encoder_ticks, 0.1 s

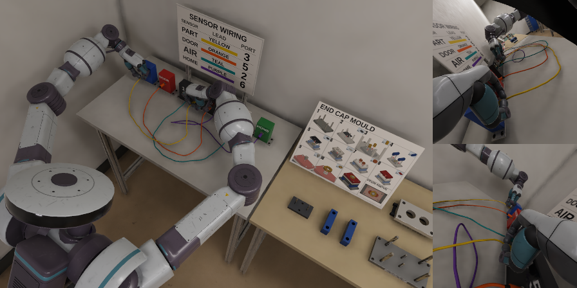R joints 130 17 -91 66 129 -51 -51, 885 156 61, 6 25 -97, 7 96 25, 0, tips 25 47 133, 27 68 136, 9 55 82. L joints 123 50 -77 44 133 -90 -85, 879 472 58, 7 -25 -97, -15 95 -26, 0, tips 26 -47 133, 28 -69 136, 9 -56 80. Torso joints 268. Base. Camera 53 -507 1183, 51 31 -80, 57 -82 5
3522,2244,1009,2793,3512,1471,1468,0,25,47,133,27,68,136,9,55,82,3450,2616,1172,2549,3559,1025,1080,0,26,-47,133,28,-69,136,9,-56,80,268,0,0,2048

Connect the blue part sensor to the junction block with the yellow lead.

3519,2243,1011,2792,3510,1470,1467,0,25,53,130,29,61,132,9,55,81,3450,2618,1172,2553,3558,1026,1082,0,26,-54,130,29,-62,132,9,-56,79,268,1,0,2047
